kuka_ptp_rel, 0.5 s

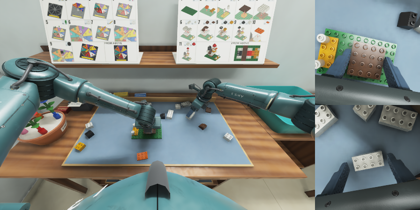R joints 80 42 -93 81 -93 65 -12, 565 -210 54, 17 19 -97, 77 -64 1, 75. L joints 98 17 -120 110 59 -65 -75, 452 41 49, 43 0 -90, 0 -100 0, 63. Torso joints 336. Base. Head 0 42. Camera 111 0 511, 74 0 -67, 0 -100 0

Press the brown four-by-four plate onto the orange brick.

R: PTP_REL {A1 -1.90, A2 -0.50, A3 -0.48, A4 -0.86, A5 -1.13, A6 -2.05, A7 0.09}
L: PTP_REL {A1 0.91, A2 0.35, A3 0.54, A4 1.10, A5 0.42, A6 -0.68, A7 0.29}
L: GRIP(53.1)
